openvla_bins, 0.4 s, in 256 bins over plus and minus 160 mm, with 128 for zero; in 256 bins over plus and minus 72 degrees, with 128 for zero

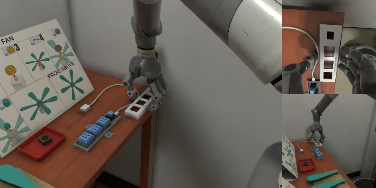R 10 19 944, -3 84 53, 88 27 -38, 65, tips 0 -46 176, 30 43 178, 0 43 178, -30 43 178. Camera 547, 2 -84 -54

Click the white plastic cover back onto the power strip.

128 128 128 128 128 128 84 128 131 128 128 124 128 128 124 128 128 124 128
